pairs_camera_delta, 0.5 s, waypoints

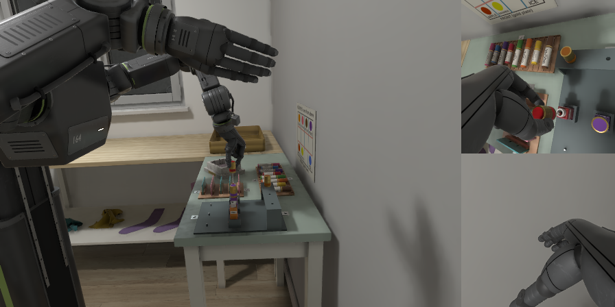R 26 -158 427, 75 -2 66, 60 45 -67, 81, tips 13 -10 103, 18 89 104, 3 90 105, -11 90 102, -24 88 86. L 7 33 867, -15 98 8, -67 -4 -74, 9, tips 13 -23 104, 13 -53 106, 5 -37 54, -8 -35 49, -18 -35 44. Base. Camera 398, -6 -96 -27

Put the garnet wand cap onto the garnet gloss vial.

R: position x=+0 y=+0 z=-1 rotation rx=+0.0 ry=+0.0 rz=-0.1 | L: position x=+0 y=+40 z=+12 rotation rx=-2.7 ry=-50.5 rz=-14.1 grip=-9 thumb thumb_x=+1 thumb_y=-7 thumb_z=-2 index index_x=+1 index_y=+9 index_z=-3 middle middle_x=+0 middle_y=+0 middle_z=+0 ring ring_x=+0 ring_y=+1 ring_z=+0 little little_x=+1 little_y=+1 little_z=+1
